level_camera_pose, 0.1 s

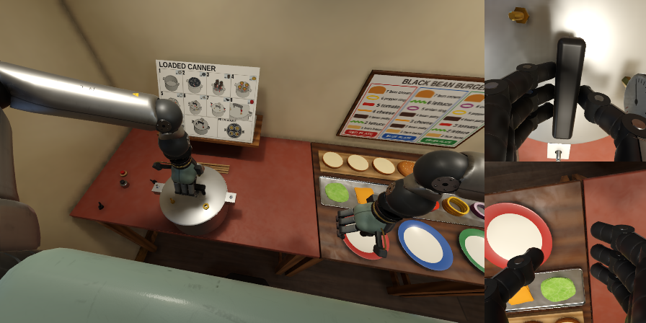R 340 582 174, 0 100 1, -98 -1 22, 45, tips 0 -30 145, 23 32 147, 0 32 147, -23 33 147. L -181 586 330, -3 100 0, 14 0 99, 16, tips 0 18 145, 23 -16 147, 0 -16 147, -23 -16 146. Base. Camera 1590, 0 80 60, 100 0 0
R585645294500600501402499522045t500500500i500500500m500500500r500500500 L455647332497600500514500599016t500500500i500500500m500500500r500500500 B500500500

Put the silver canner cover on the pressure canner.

Rm500500499r500501500 L455646333497600500514500599001t500477489i500513495m500514494r500512496
